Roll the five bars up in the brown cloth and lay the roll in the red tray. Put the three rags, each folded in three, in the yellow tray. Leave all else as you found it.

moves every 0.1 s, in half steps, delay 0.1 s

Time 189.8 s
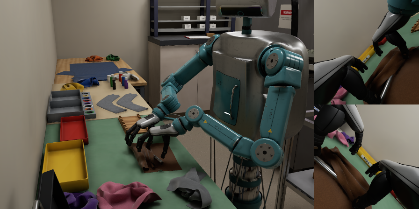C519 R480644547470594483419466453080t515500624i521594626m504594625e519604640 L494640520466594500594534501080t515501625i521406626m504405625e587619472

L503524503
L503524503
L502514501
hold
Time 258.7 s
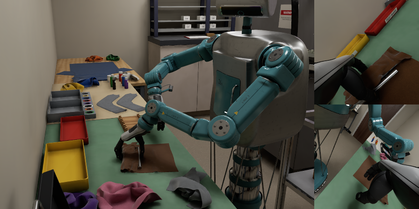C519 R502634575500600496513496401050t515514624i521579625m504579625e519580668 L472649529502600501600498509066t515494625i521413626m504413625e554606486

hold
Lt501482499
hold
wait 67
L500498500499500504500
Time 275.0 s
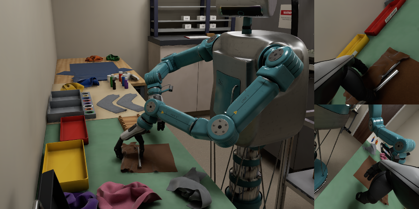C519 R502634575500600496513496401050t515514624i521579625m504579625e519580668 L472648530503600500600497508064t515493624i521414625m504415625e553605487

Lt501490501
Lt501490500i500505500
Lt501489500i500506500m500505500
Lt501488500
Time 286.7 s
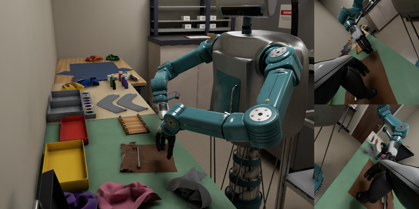C519 R508639558501600497510497401047t515516624i521578625m504578625e514588655 L507638515497600508536508407048t515485624i521422625m504422625e570584445

R505510485 L526510488496534499500
R505516488 L520518491496526499500
R506520490500502500500 L517524494496520499500
R502518493 L511522495496512499500t500495500i500503500m500501500
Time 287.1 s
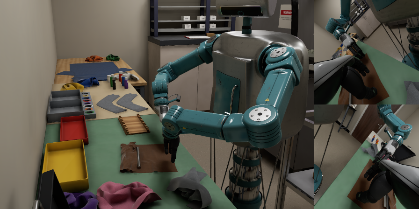C519 R509641555500600497510497401047t515516624i521578625m504578625e514590652 L512641513499600505514505401048t515485624i521422625m504422625e570584445

R500512498 L505514497498506499500t500500501i500501500m499500500
L502506500t500500501m500501500
Lt500501500
R500500500
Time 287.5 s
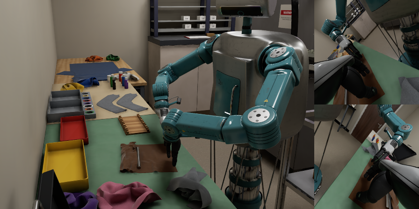C519 R509643555500600497509497401047t515516624i521578625m504578625e515592651 L513643512500600503510503401046t515484625i521423625m504423625e569585446

hold
R500504500 L500502500
R500518500 L500518500
R500532500 L500534500
R500528500 L500530500
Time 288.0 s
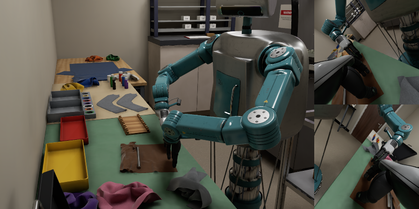C519 R509646555501600497509497401047t515516624i521578625m504578625e515592651 L513646512500600503510503401045t515483624i521423625m504423625e570586446

R500516498 L500516500
R501510498t500501500i500499500m500499500 L500508500
R500512500t500503500i500498500m500497500 L500510500t500498500i500502500m500502500
R500512500m500499500 L500510500t500496500i500503500m500501500
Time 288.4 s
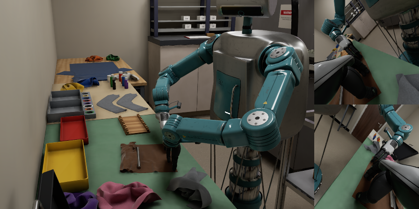C519 R509648554500600497509497401047t515515624i521577625m504577625e516594650 L513649513500600503510503401046t515484624i521423625m504423625e570587447

R500512498t501508500i500496500m500498500 L500510502t500491499i500505499m500502499
R501512496t501513498i500494499m500497499 L499510504t500487499i500507499m500503500
R501512496t501512498m500498499 L499510506t500489499i500504499
R501512496t501513498i500494499m500496499 L501510506t500489499i500505500m500503500
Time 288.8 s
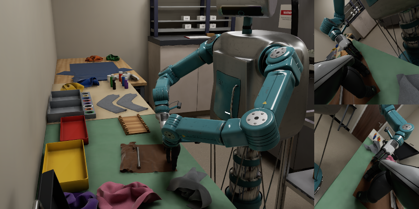C519 R509649554500600498509498400038t515520624i521572625m504574625e515594649 L513649513500600502510502401035t516478624i521429625m504426625e569587447

R501510496t501506500i500497500 L501510506t500493499i500503500m500503500
R501508496t501507500i500496500m500497500 L501510506t500491498i500505499m500504499
R501508496t501507499i500496499m500496500 L501508506t501491498i500505499m500505499
R501508496t501507499i500495499m500496500 L502508508
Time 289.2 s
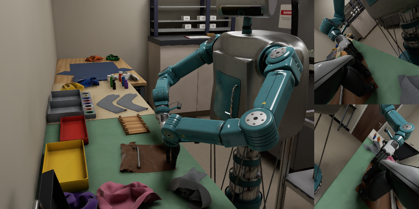C519 R510649553500600497509497400025t516529623i521567624m504571624e515595649 L513649514500600503510503401023t515470622i521434624m504430624e569588448

R501508496t500506499i500496499m500496500 Lt501495500i500503500m500503500
R501508496t500504500i500497500m500497500 L501506504t500497500i500503500m500502500
R501506496t500503500i500497500m500497500 L501506506t500497500m500502500
R501506498t500502500i500497500 L501506506t500496500i500503500m500503500
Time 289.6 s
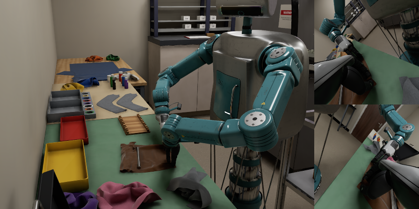C519 R510649552500600497509497401012t516536621i521562623m504565624e515595648 L513649515500600503510503401012t516464622i521439623m504434624e568588448

R501506498t500503500i500497500m500497500 L501506504m500503500
R501506496i500497500 L501506504t500497500i500502500
Rt500503500m500498500 L501506504t500497499i500502499m500503500
R500506498t500502500i500498500m500498500 L501506506t500497499i500502500
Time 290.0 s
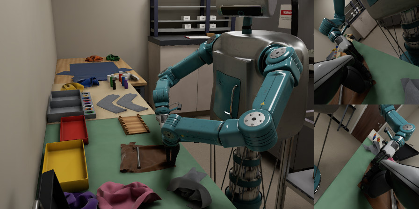C519 R510649551500600496509496401005t516540621i521558623m504562623e515595647 L513649516500600503510503401006t516461622i521442623m504437624e568588448

R499506496t500502500i500498500m500498500 L501506506t500496499i500502500m500502500e496496501
R501506496t500502500i500498500m500498500 L501506506
R501506496t500502500i500498500 L499506504i500502500m500501501
Rt500503500m500498501 L501506504t501497500i500502500
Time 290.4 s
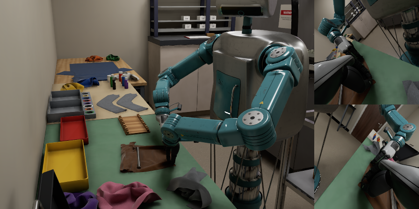C519 R510649550500600496509496401001t516541621i521556623m504559623e515596646 L513649517500600504510504401002t516459621i521444623m504440623e567588449

R499506496m500498500 L501506504
R501506496t500504499i500497499m500498500 L501506504t501496499i500502499m500501500
R501508496t500504499m500498500 L501506504500502500500t500495499i500503499
Ri500496499 L501506504m500501500
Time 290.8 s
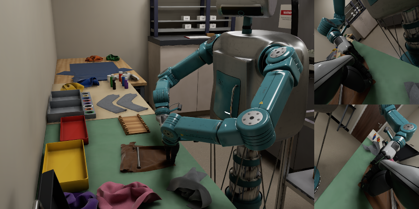C519 R510649549500600496509496401000t516542622i521556623m504557624e515596645 L513649518500600504510504401001t516459622i521444623m504442624e567588449

Lm500501500
Rt500504499m500499500 Li499504499
Rt500505499i499496499 Lt501495499m500501500
Rm500499500
Ri499495499 Li500505499m500502500
Rt501506498m500498500 Lt501494498
hold
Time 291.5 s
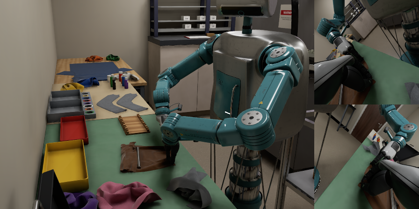C519 R510649549500600496509496401000t516542622i520555624m504556624e515596645 L513649518499600504510504401000t516458622i521444624m504443624e567588449

Ri500494498 Li500506498m500502499
Rt501507498m500498499 Lt501493498
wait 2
R499508502
R499506502 L502506500
R498502500 L502502500
R496498501i500493498 L502498500
R496492499 L500492498
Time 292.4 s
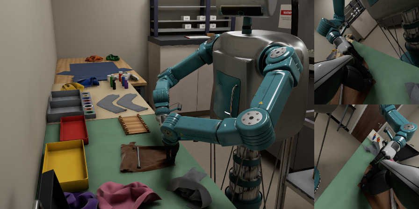C519 R510649549500600497510497401000t516542623i521555624m504554624e515596645 L513649518500600504509504401000t516458623i521444624m504444624e567588449

R496486499 L498484499m500502500
R494478499t501508497 L496478499
R490474500 L491474498i499507498
R485470499 L487470497t500492497
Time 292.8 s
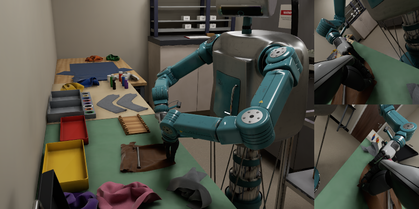C519 R509645549500600497509497401000t516542623i521555625m504554624e514595645 L512645518500600504509504401000t516458623i521444624m504445624e566587449

R483466498 L483466498m500502499
R479464497 L479464497
R475462498 L474462496
R472462496 L472462496
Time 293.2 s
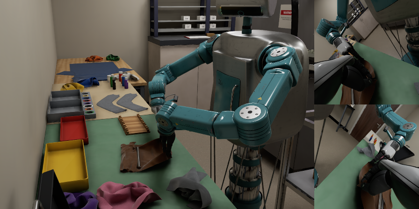C519 R504638548500600497509497401000t516542623i521555625m504554624e511591644 L508638517500600504509504401000t515458623i521445625m504446624e564584449

R472464496 L472466496
R483478498 L483478498
L494492499
R500500500
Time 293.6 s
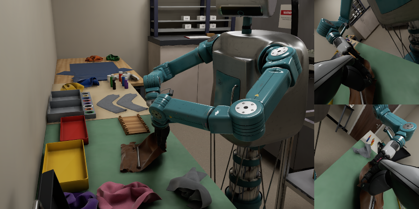C519 R500632548500600497510497401000t516542623i521555625m504554624e509588643 L503632516500600504509504401000t515458623i521445625m504446624e561581450

hold
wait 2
R496498499 L498498499
R490492500 L491492498
R479484499 L479484497
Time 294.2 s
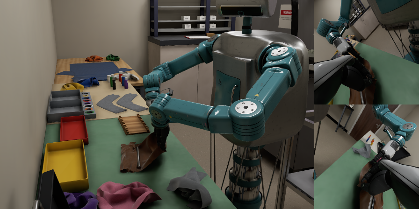C519 R499631548500600497509497401000t516542623i521555625m504554624e509588643 L503631516500600504509504401000t515458623i521445625m504446624e560581450

R469478499 L468478493
R458474498 L459472491
R456474498 L459474491
R471482499 L472484494
